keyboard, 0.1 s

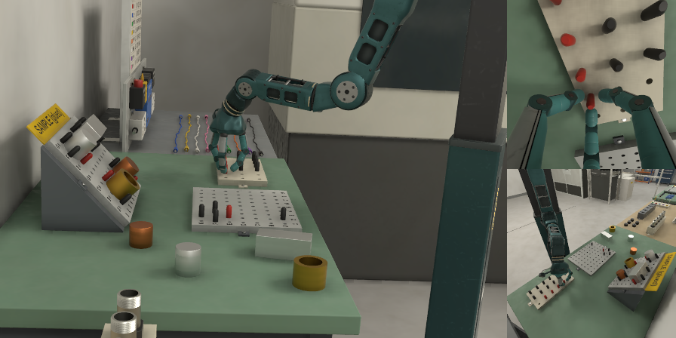R -47 462 1865, 0 100 0, 74 0 -68, 24, tips 0 -20 152, 18 10 152, -17 10 152. Base. Camera 499, 1 24 97, 100 -6 0

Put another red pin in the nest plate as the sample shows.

> x2 thumb 0 3 0 index -1 0 0 middle 2 -1 0
